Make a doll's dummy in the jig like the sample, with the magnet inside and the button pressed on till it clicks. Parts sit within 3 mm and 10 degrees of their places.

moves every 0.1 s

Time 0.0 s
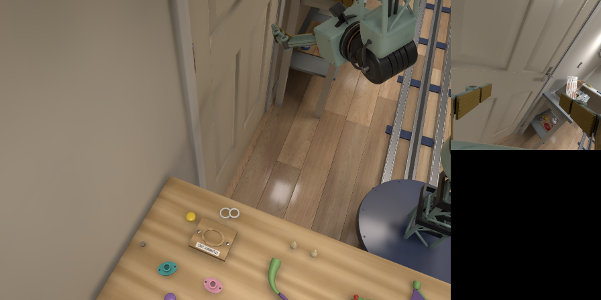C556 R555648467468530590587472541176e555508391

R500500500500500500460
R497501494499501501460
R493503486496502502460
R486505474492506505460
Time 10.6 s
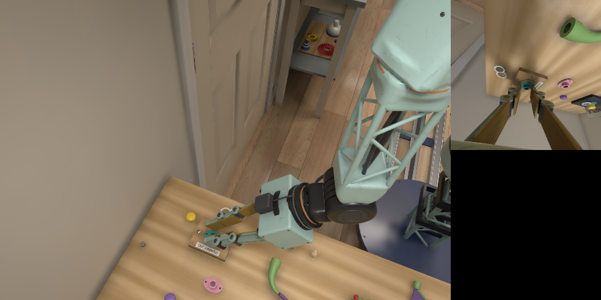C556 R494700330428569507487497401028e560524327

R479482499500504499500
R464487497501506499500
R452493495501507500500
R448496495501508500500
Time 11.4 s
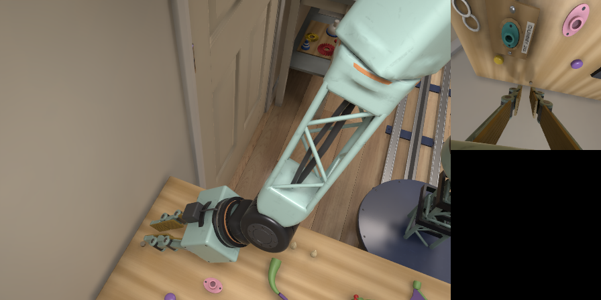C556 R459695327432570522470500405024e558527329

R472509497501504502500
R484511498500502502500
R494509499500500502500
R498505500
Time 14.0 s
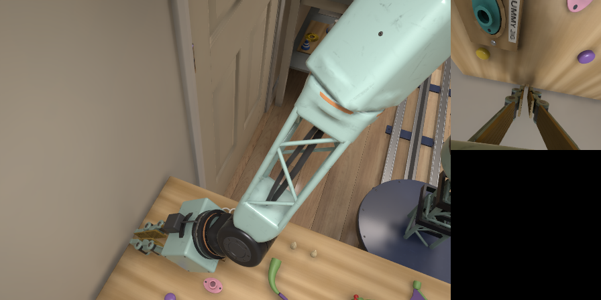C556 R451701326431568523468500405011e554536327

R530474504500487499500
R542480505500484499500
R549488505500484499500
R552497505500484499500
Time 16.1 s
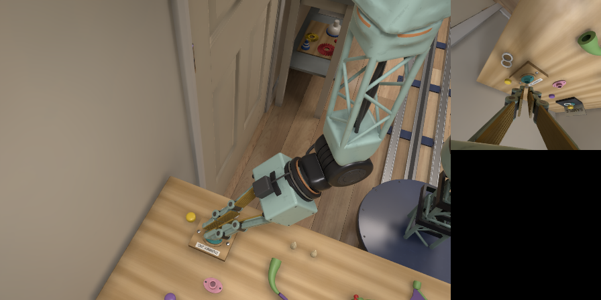C556 R493696330428568487517500402011e556520342

R500501500502500497500
R501503500
R501506500
R500506500
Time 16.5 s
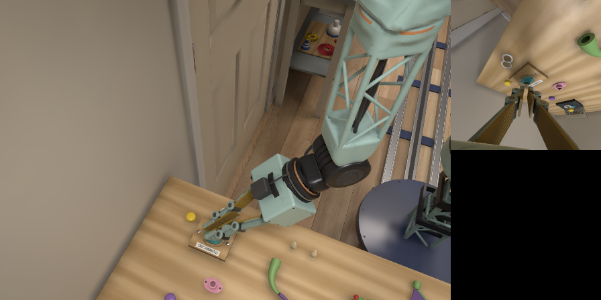C556 R494697330430571489517501402011e557520341

R500505500
R500504500
R500503501
R500502501
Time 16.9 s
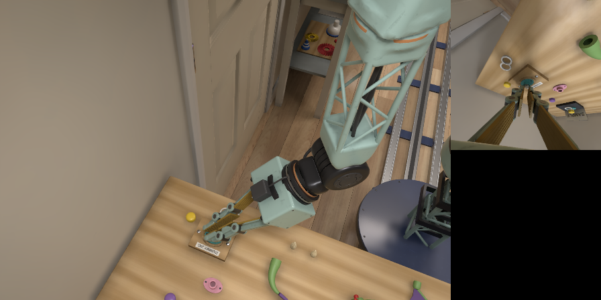C556 R494699330430570489517501402011e556522341

R500501500
hold
hold
R500500500500500500510
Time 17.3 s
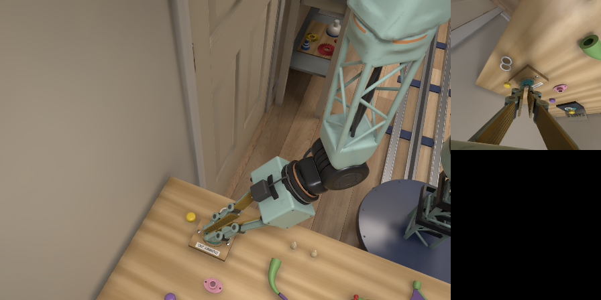C556 R494699330430570489517501402011e556522341

hold
hold
R500501500
hold
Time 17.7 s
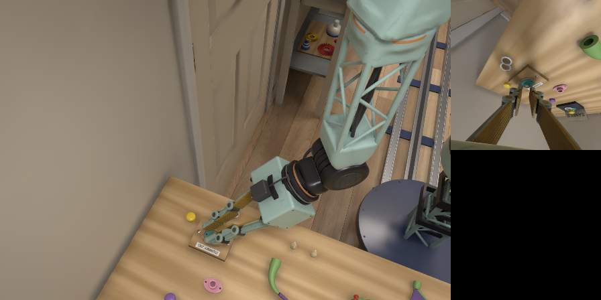C556 R494699330430570489517501402021e556522341

hold
hold
R501494501500498500500
R502488503500494500540
R503488507500488500540
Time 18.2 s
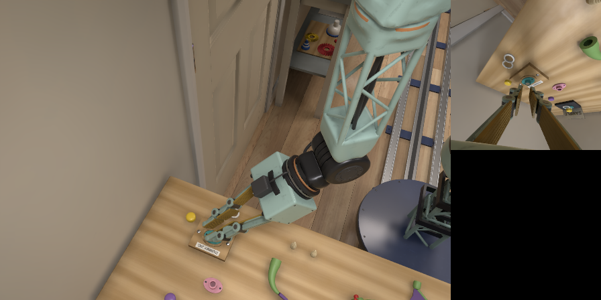C556 R494696331430570485522502403021e556520343

R503494509500484499540
R504499510499481499540
R505499510499479499531
R505499511498479499500
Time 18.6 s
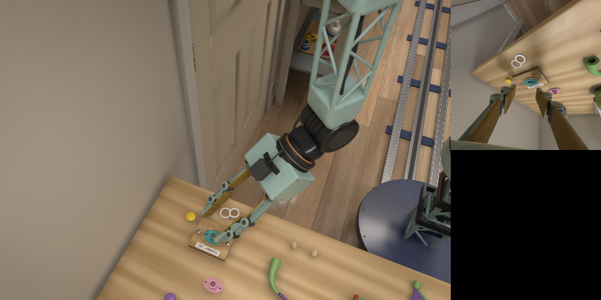C556 R496695335437571469546503411062e553517359

R505499511498479499500
R506500511498479499500
R505500511498479498500
R505500511498479498500
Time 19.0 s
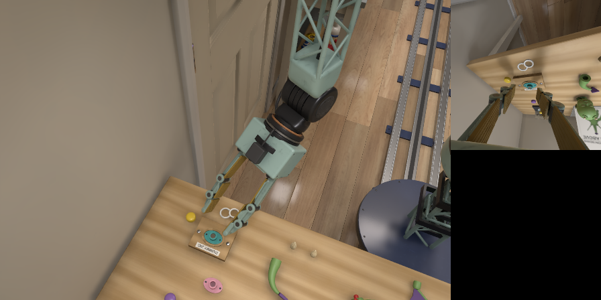C556 R498695338446571455566502425062e550517377

R505500511499479499500
R505501511499479499500
R505501511499479499500
R506502512499480498500
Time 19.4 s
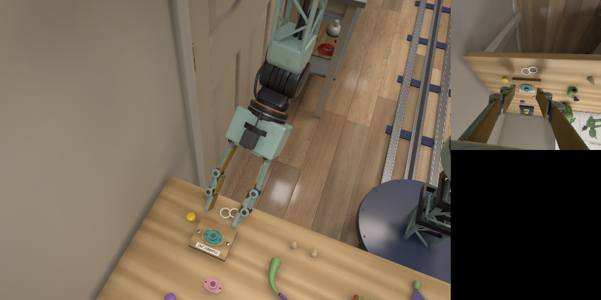C556 R500695343464572440586502449062e549518392

R506502511499480499500
R505504511499480499500
R504505510500480499500
R503508508500483499500
